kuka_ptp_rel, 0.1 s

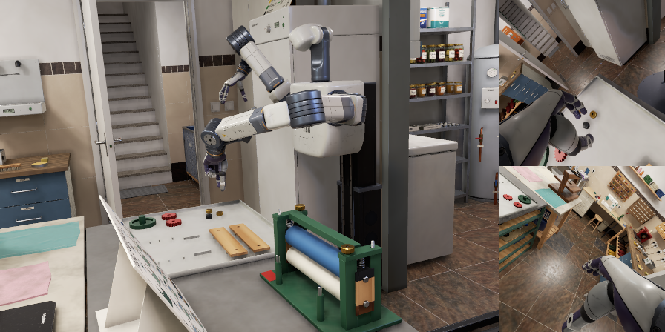R joints 148 15 74 104 68 95 57, 193 -595 380, 0 0 -100, 100 0 0, 96, tips 15 -12 123, 21 106 124, 4 106 125, -13 107 122, -28 104 102. L joints 98 39 -107 98 127 -54 -60, 490 75 134, 0 1 -100, 23 97 1, 37, tips 15 -21 124, 24 -73 125, 6 -73 125, -10 -40 66, -21 -39 60. Torso joints 746. Base. Camera 914 1488 501, -34 -92 -20, -93 36 -6

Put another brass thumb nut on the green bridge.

R: PTP_REL {A1 0.00, A2 -0.12, A3 -0.04, A4 0.28, A5 -0.02, A6 -0.05, A7 -0.19}
L: PTP_REL {A1 -1.95, A2 -3.96, A3 0.43, A4 -3.38, A5 0.46, A6 -1.44, A7 -4.40}
L: GRIP(37.5)
SET_torso({t1 0.9})
